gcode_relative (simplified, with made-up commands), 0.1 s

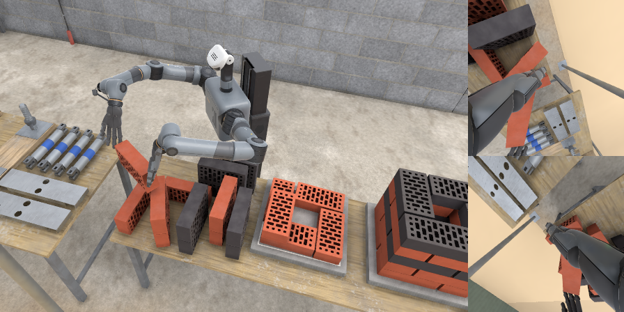R 674 152 462, 43 90 -10, -2 -10 -99, 28, tips 58 103 74, 33 142 97, 6 153 101, -22 148 92. L 583 383 456, 93 -26 -27, 23 -18 96, 28, tips 58 -103 74, 33 -143 97, 6 -153 101, -23 -150 89. Base. Camera 559 1331 1455, -27 -64 -72, -94 35 5

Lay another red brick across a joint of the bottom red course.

T1 G91 G1 X0.0 Y0.0 Z0.0 A0.0 B0.0 C0.0 S28.1
T2 G91 G1 X0.0 Y0.0 Z0.0 A0.0 B0.0 C0.0 S27.9
M100 (base) -14.5 0.0 -0.3
